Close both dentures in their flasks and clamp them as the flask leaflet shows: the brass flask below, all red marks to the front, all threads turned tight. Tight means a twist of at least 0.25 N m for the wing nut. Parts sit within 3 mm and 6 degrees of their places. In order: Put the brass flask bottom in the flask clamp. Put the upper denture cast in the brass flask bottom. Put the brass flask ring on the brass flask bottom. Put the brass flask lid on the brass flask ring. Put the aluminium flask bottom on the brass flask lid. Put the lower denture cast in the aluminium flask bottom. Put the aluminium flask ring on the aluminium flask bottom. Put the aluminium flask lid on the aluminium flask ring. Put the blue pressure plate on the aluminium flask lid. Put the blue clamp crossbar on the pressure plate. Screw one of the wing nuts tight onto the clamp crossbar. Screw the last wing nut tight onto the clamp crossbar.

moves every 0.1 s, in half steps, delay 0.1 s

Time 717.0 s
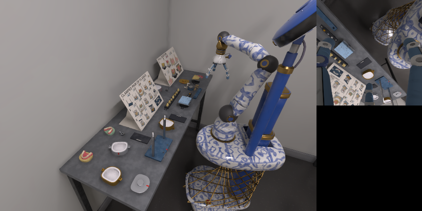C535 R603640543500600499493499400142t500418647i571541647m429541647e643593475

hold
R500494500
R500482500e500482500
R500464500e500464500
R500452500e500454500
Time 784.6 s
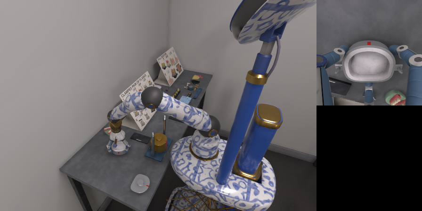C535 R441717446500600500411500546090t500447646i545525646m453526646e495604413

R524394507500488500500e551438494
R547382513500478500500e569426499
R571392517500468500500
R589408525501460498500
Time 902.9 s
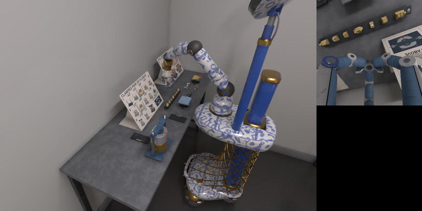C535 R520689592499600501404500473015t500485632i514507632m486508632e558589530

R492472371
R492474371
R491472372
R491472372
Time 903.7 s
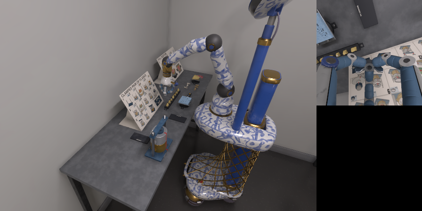C535 R516678539500600501404500473015t500485632i514507632m486508632e577574505

R493472373
R493472373
R490472374
R493472373
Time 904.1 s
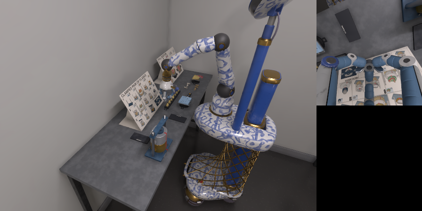C535 R514672513500600501404500473015t500485632i514507632m486508632e585572500

R493474373
R493474376
R492476385
R494482403e496510463
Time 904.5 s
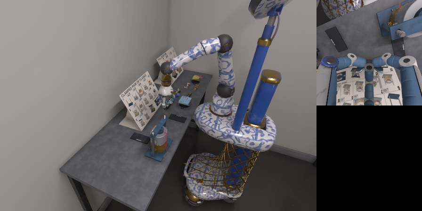C535 R512667487500600501404500473015t500485632i514507632m486508632e587572494

R495488423
R497504454
R498514482
R499514497i479492484m521489483
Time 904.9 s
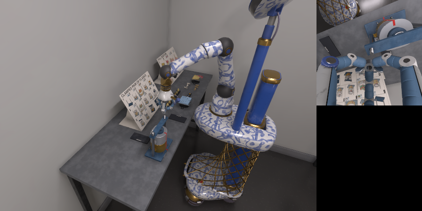C535 R511665471500600501404500473015t500485632i514507632m486508632e585574488

hold
hold
hold
R500502500
R499506497497500501500
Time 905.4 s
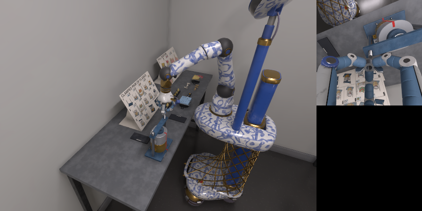C535 R511667471500600501404500473015t500485632i513507632m486508632e585574487

R499508494
R498508496
R498510499
R500510500
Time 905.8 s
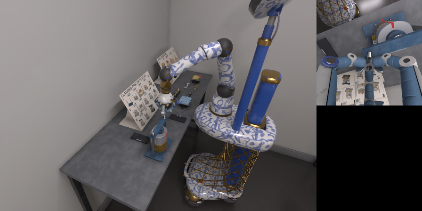C535 R511668470500600500404500473015t500485632i513507632m486508632e584575487

R502510501
R502510501
R500510500
R500510500
